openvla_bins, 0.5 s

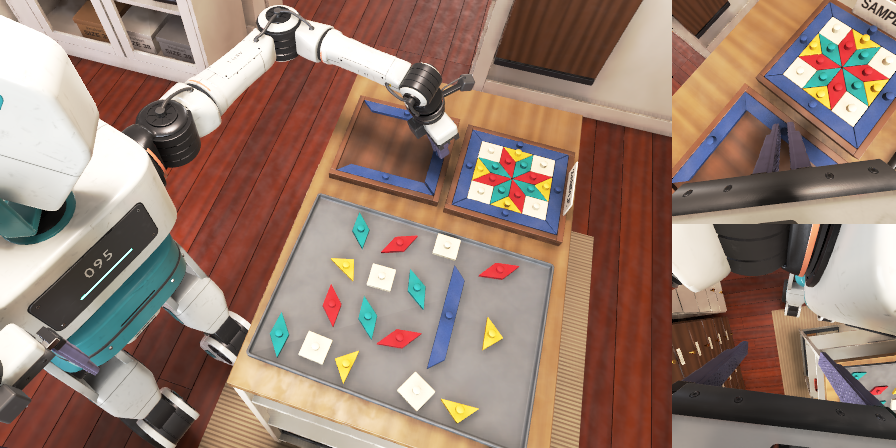R -389 250 673, -1 50 86, 56 -71 42, 128. L 238 -172 1133, 33 32 89, 47 77 -44, 14. Base. Camera 936, 1 -50 -86

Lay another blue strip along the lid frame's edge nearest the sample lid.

128 128 128 128 128 128 255 129 130 132 128 128 128 57 128 128 128
